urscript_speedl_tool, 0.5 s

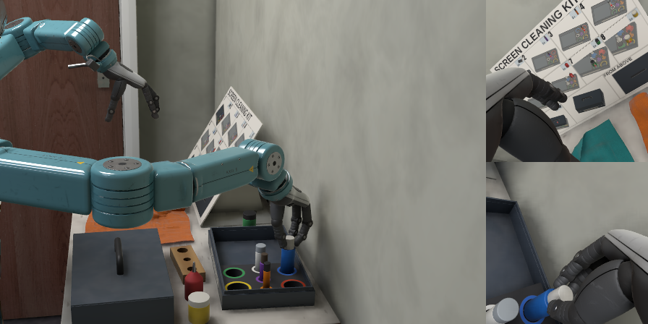R 107 572 1190, 0 100 0, 73 0 68, 13, tips 15 33 124, 22 60 125, 4 60 125. L -263 435 1587, 0 100 0, -92 0 -40, 96, tips 15 12 123, 21 -106 124, 4 -106 125. Base. Camera 665, 1 33 95, 100 -3 0

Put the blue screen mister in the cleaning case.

speedl(in_tool([0.000, 0.000, 0.025, 0.00, 0.00, 0.00]), a=5) # right
rq_move(255) # right
set_thumb([0.000, 0.000, 0.000]) # right
set_index([0.000, 0.000, 0.000]) # right
set_middle([0.000, 0.000, 0.000]) # right
speedl(in_tool([0.000, 0.000, 0.000, 0.00, 0.00, 0.00]), a=5) # left
rq_move(0) # left
set_thumb([0.000, 0.000, 0.000]) # left
set_index([0.000, 0.000, 0.000]) # left
set_middle([0.000, 0.000, 0.000]) # left
set_base([0.000, 0.000, 0.000])
